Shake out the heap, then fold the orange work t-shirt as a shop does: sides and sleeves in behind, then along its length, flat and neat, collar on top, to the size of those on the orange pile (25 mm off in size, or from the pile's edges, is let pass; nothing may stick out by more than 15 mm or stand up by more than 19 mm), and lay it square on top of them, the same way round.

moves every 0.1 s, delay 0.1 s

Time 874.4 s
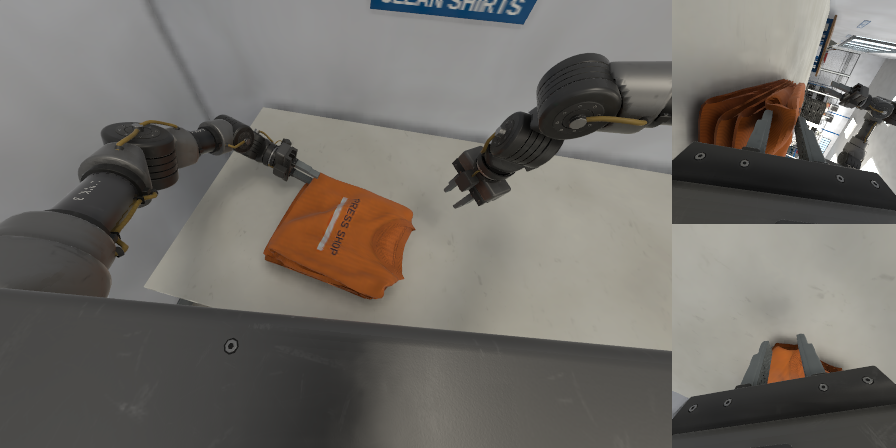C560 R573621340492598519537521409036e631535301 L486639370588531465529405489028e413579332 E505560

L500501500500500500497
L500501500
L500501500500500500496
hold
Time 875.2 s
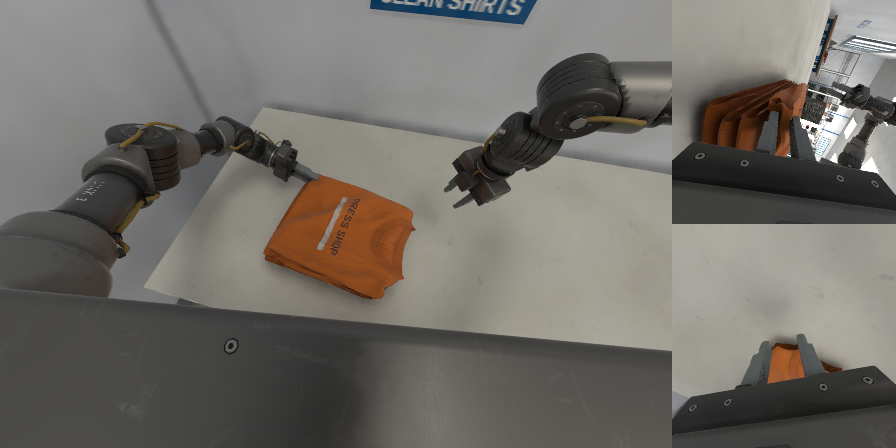C560 R573621340492598519537521409036e631535301 L486640370588531465529405489013e414580332 E505560

L500502500500500500496
hold
L500502500500500500497
L499502500
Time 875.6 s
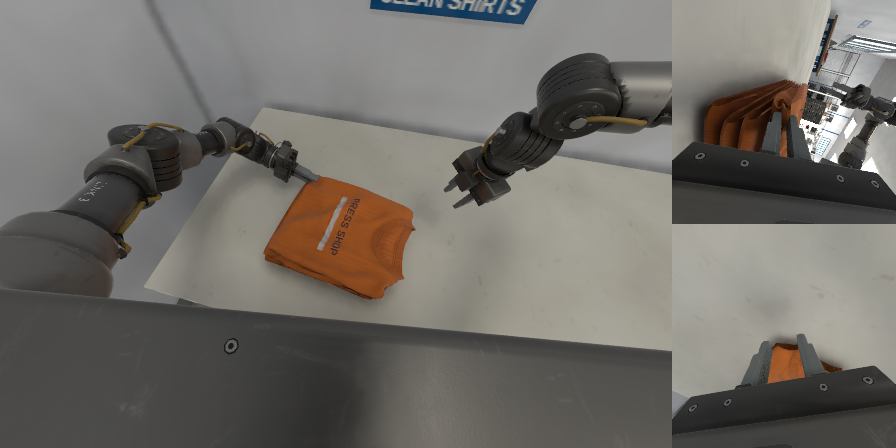C560 R573621340492598519537521409036e631535301 L486641370588531465529405489007e414580332 E505560

hold
L499502500
L499502500
hold
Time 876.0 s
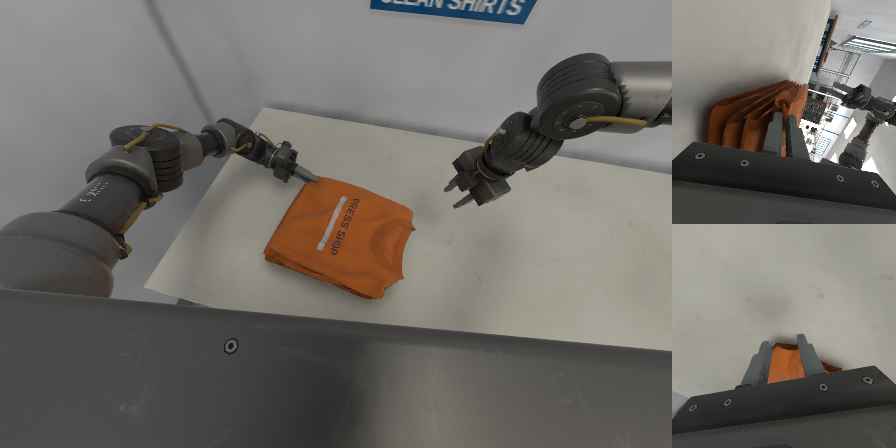C560 R573621340492598519537521409036e631535301 L486642371588531465529405489007e415580332 E505560

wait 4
L499500500
hold
L497500500
L497500500
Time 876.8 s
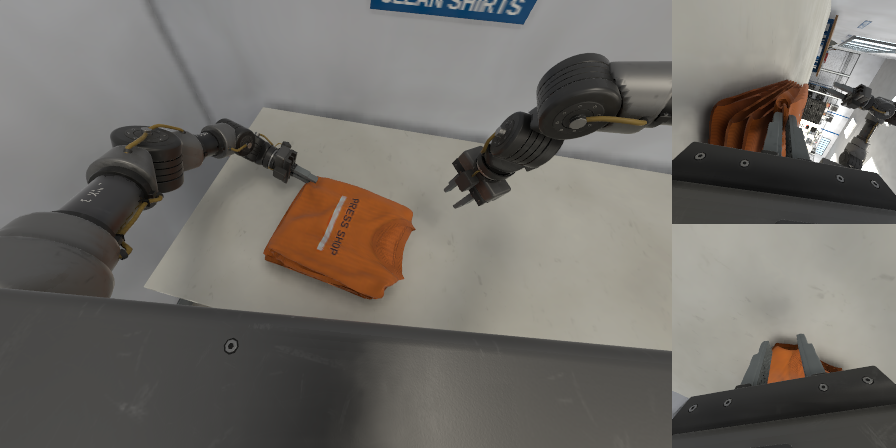C560 R573621340492598519537521409036e631535301 L485642371588531465529405489007e414580332 E505560

L496500500
L496500500
L495500501500499500500
L495500501
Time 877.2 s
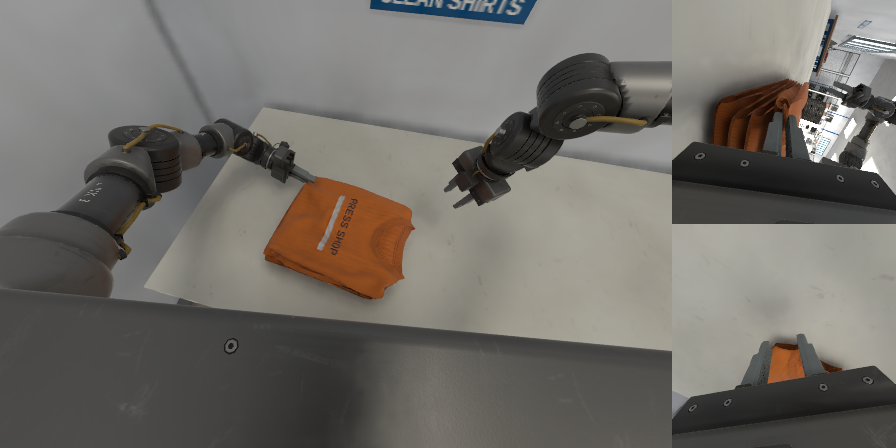C560 R573621340492598519537521409036e631535301 L484642371589531465529405489007e413580332 E505560

L496500500
L497500500
L498500500
L498500500
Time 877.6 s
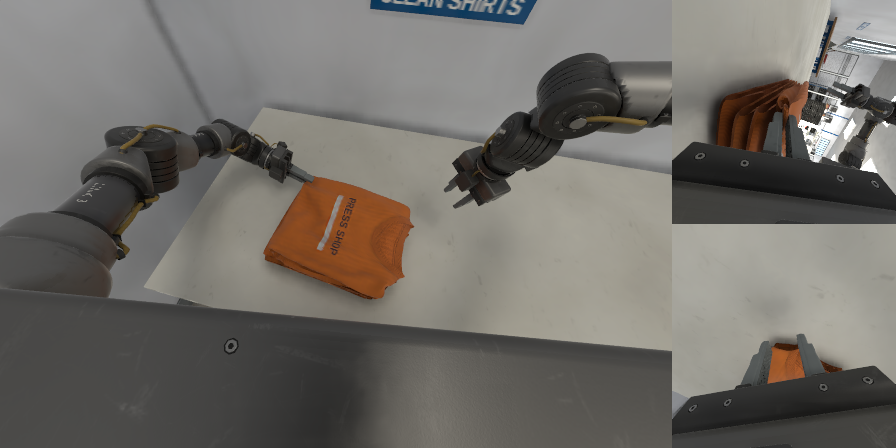C560 R573621340492598519537521409036e631535301 L482642371589531466529405489007e412580332 E505560

hold
L499500500
hold
hold
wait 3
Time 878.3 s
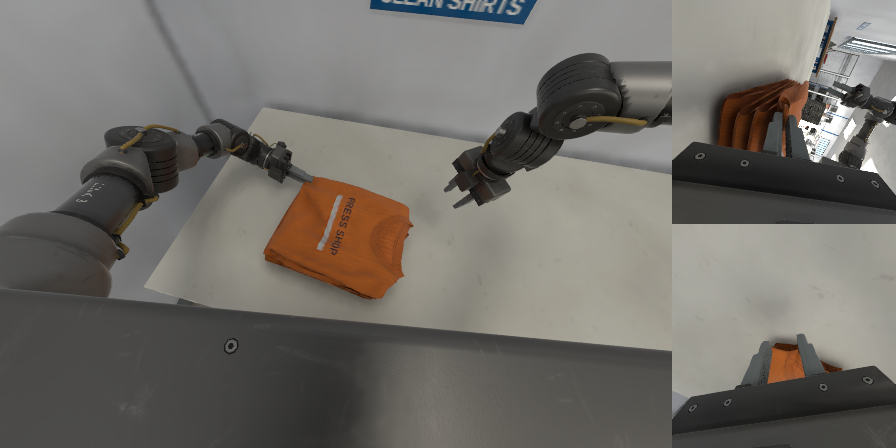C560 R573621340492598519537521409036e631535301 L482642371589531466529405489007e412580332 E505560

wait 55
L501499500500500501503
L501498499
L502497499500500500508
L501497499
L501497500500501500508
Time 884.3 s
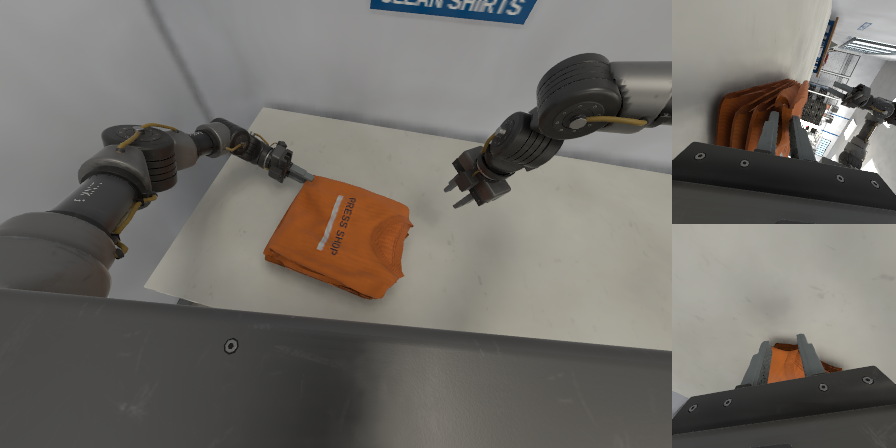C560 R573621340492598519537521409036e631535301 L483641371589531466529405489018e412580332 E505560

L500497500
L500497500500500500505
L499497501
L497497502500500500504
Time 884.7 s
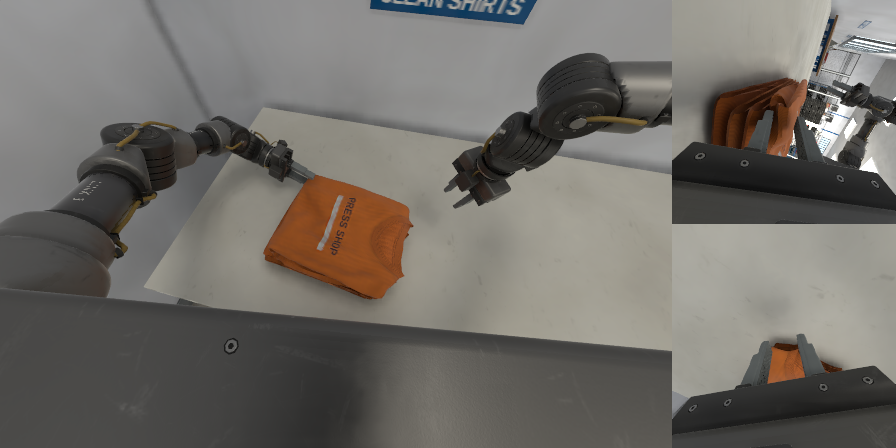C560 R573621340492598519537521409036e631535301 L483640371588531465529405489031e411579332 E505560

L494497503
L492498503500500500505
L490498504
L487498504
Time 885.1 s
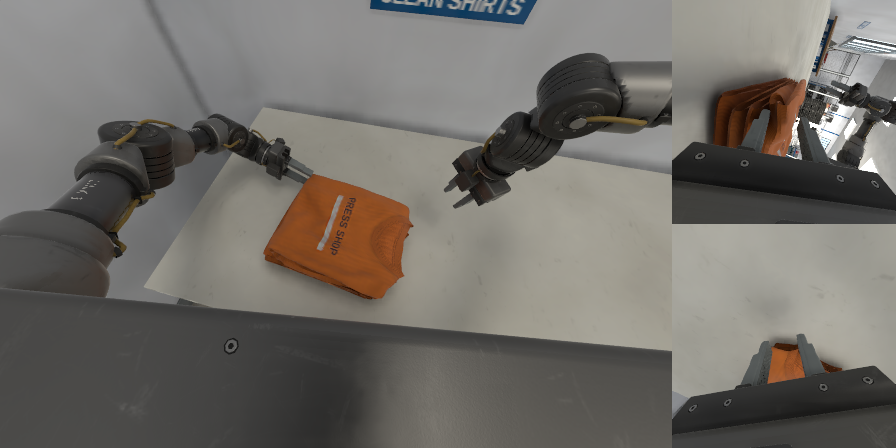C560 R573621340492598519537521409036e631535301 L480639372588531465529405489040e411578332 E505560

L486497503
L485497501500500500503
L485497500
L486497499
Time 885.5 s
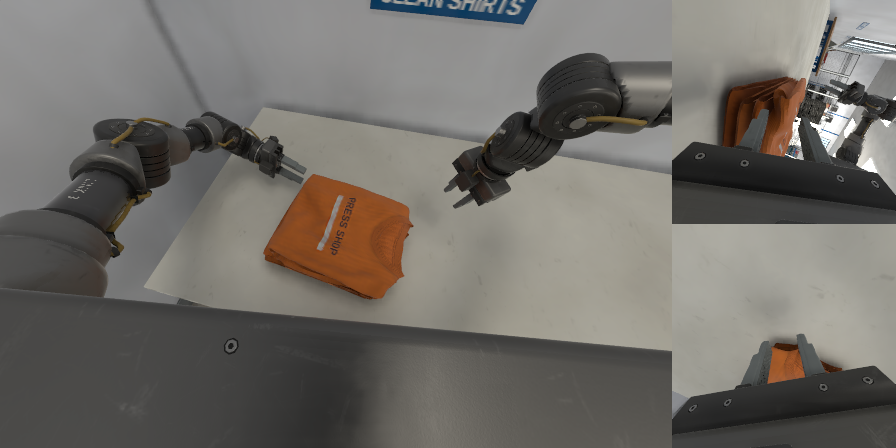C560 R573621340492598519537521409036e631535301 L474638373588531465529405489043e409577332 E505560

L488498499
L491498499
L495499499
hold
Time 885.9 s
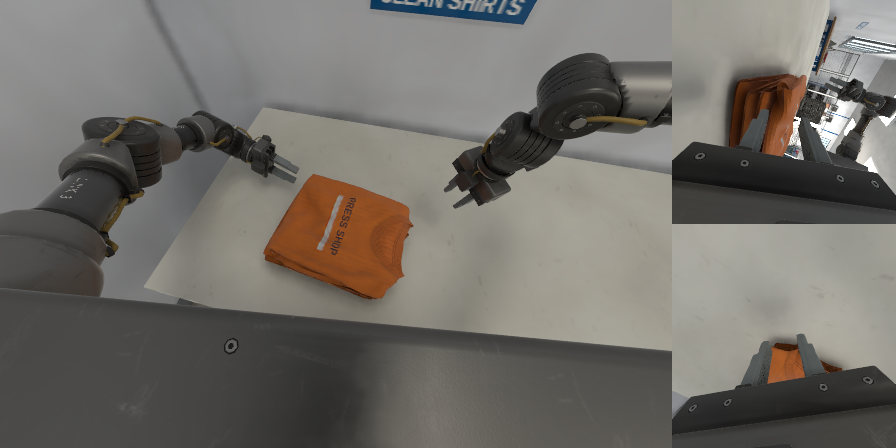C560 R573621340492598519537521409036e631535301 L470637373588531465529405489043e406576332 E505560

hold
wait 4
R496499501500499499500
R490497502500497498500
R483496504501495497500
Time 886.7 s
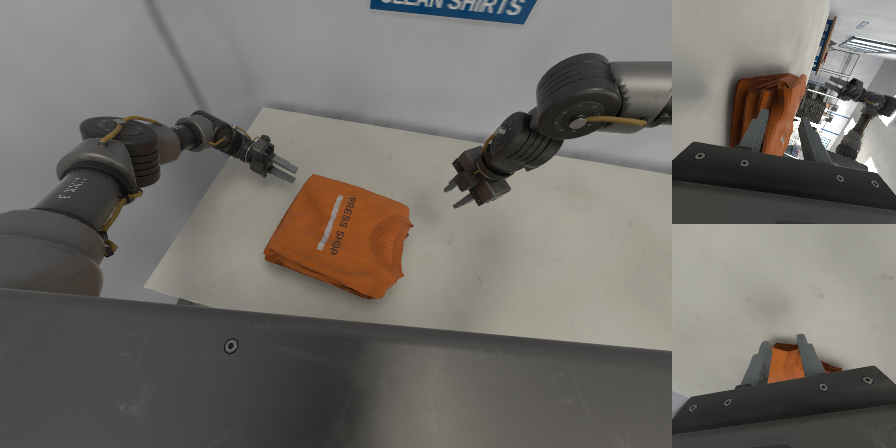C560 R572621340492598519538520410036e629534303 L470637373588531465529405489043e406576332 E505560

R478495506501493497500
R473494508501491496500
R470493509501490495500
R468494508501490495500
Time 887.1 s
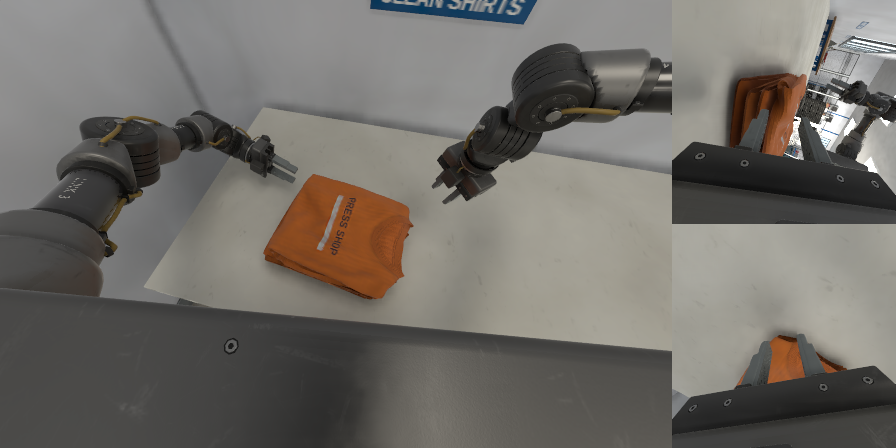C560 R563619343495598519549519415036e618531311 L470637372588531465529405489043e406576332 E505560

R467494508501490495500e461483519
R468494509501490495500e457479517
R469495509502490495500e458483515
R468496508502490495500
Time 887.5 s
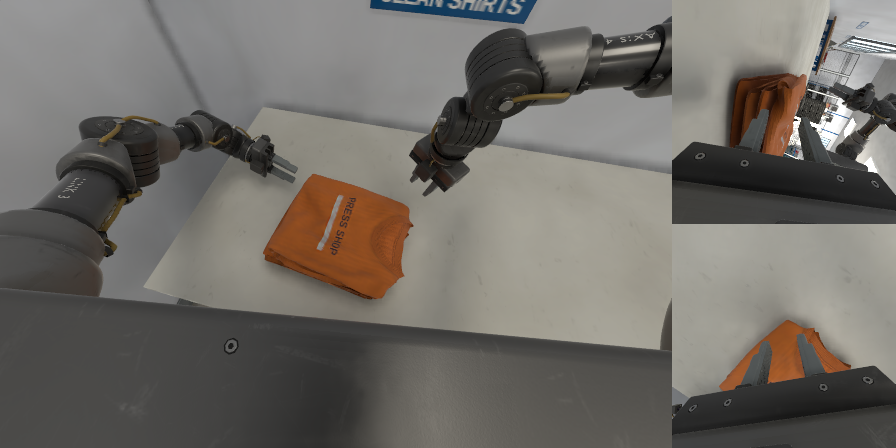C560 R550616347500598520562516423036e602524318 L470637373588531465529405489043e406575332 E505560

R469497509501490495500
R468498509501490495500
R467498509501489495500
R467499508502488494500
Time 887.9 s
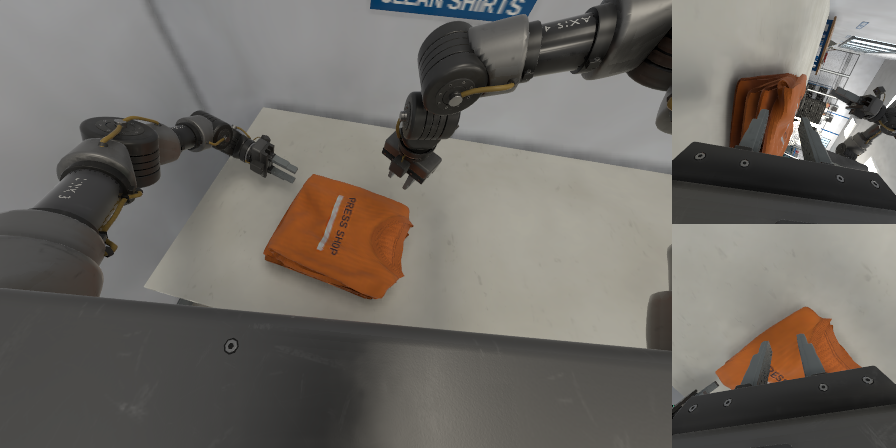C560 R536615350504597522573513433036e585523323 L470637372588531465529405489043e406576331 E505560

R468499509502487494500
R468500509502486493500
R469500509502486493500e458494501
R471501508502487494500e459491498
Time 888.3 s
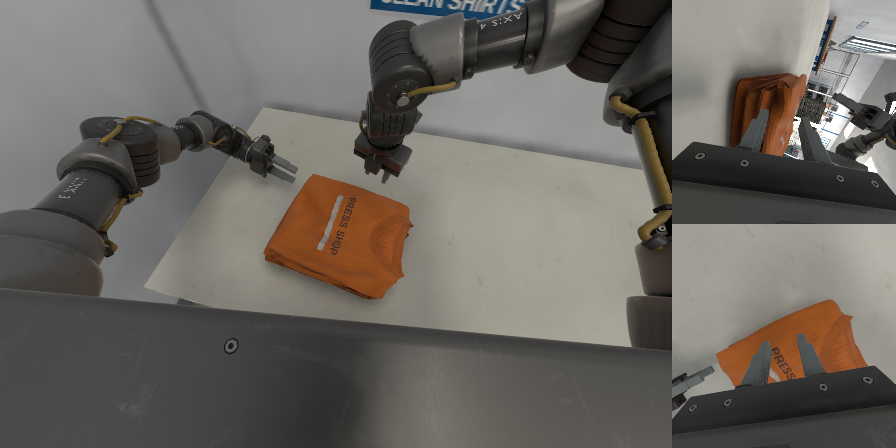C560 R523615354508596525586506449036e568522325 L470637372588531465529405489043e406576332 E505560

R475501507501489495500e464490496
R481500506501491496500e473492496
R487500504501494497500
R494500502 L501500500
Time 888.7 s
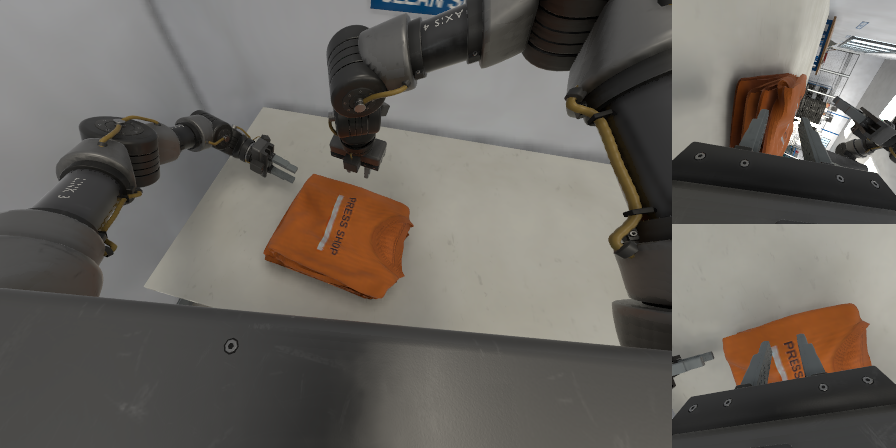C560 R514615357511595528592500462036e556519324 L470637373588531465529405489043e407576332 E505560

R499500501500499500500
R501500500
hold
hold
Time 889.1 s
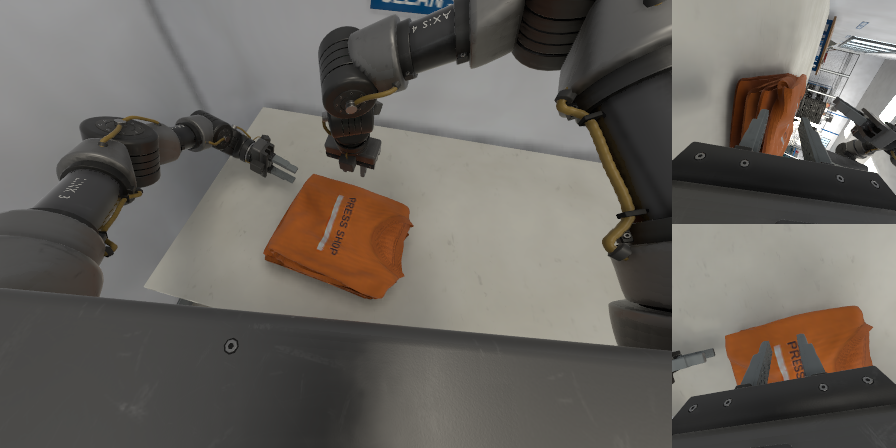C560 R512615357511595528593500464036e556519323 L470637373588531465529405489043e406576332 E505560

hold
R498500496
R497500492
R495499486
R493499482
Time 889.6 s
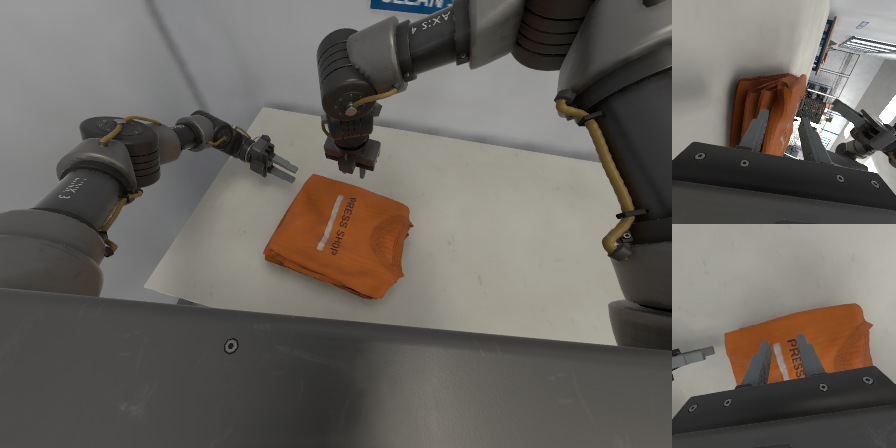C560 R512616355511595529593500463036e555519323 L470637372588531465529405489043e406576332 E505560

R491500477
R490500474
R490500473
R490500474
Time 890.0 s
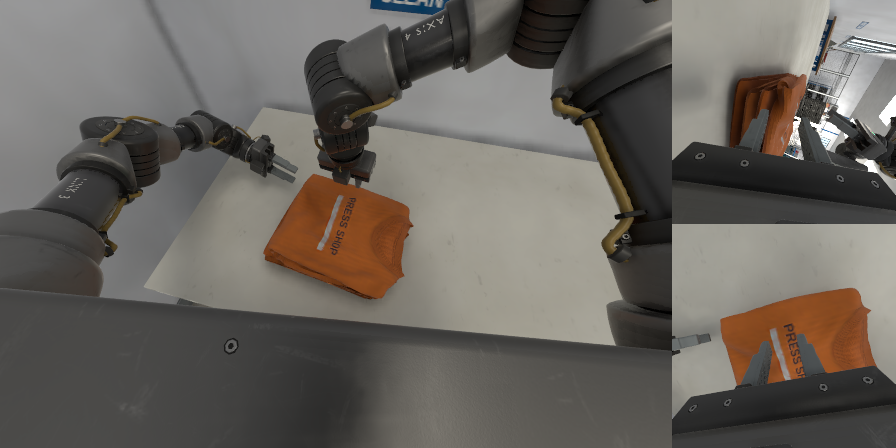C560 R508615346511595529593500464036e552518323 L470637373588531465529405489043e406576332 E505560

R490500475
R491500479500500499500
R494500484
R496501488500500500500
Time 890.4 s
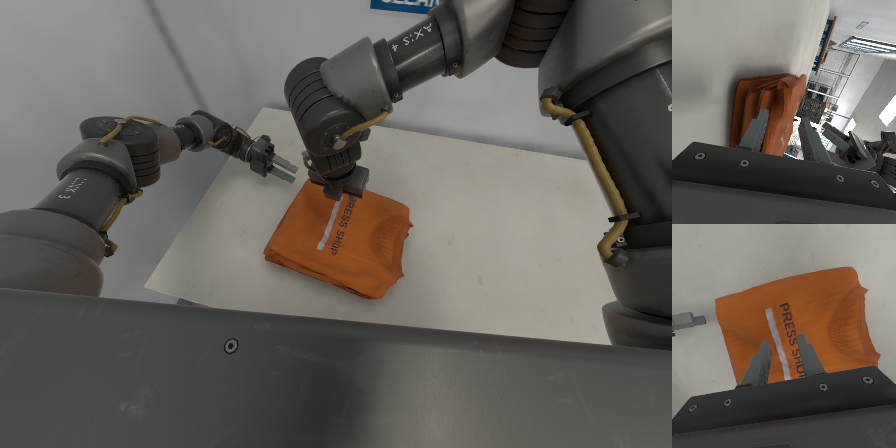C560 R504615336512595529593500464036e547518322 L470637373588531465529405489043e406576332 E505560

R498500494
hold
hold
hold
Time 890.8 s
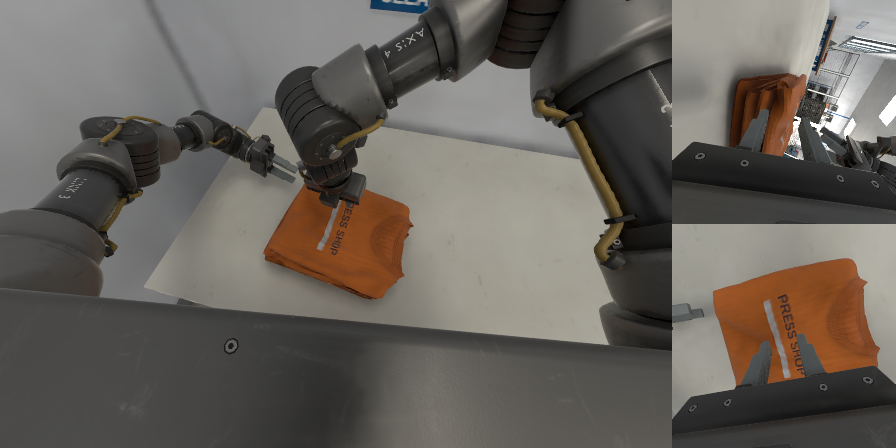C560 R503615334511595529593500464036e546518321 L470637373588531465529405489043e406576332 E505560

hold
R499500495e495494497
R497500490e490490494
R493500483e484488491
R492500478e484492492
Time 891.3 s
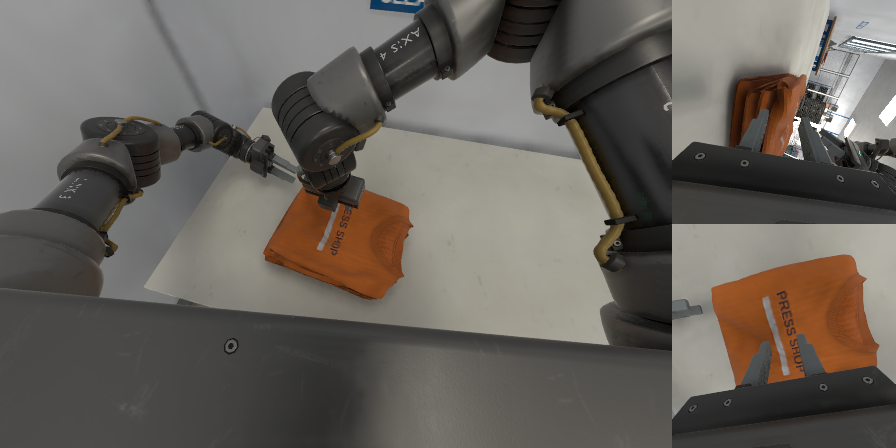C560 R502616330511595529593500463036e542515319 L470637372588531465529405489043e406576332 E505560

R490500473e483495493
R489499471
R489500471
R490500475
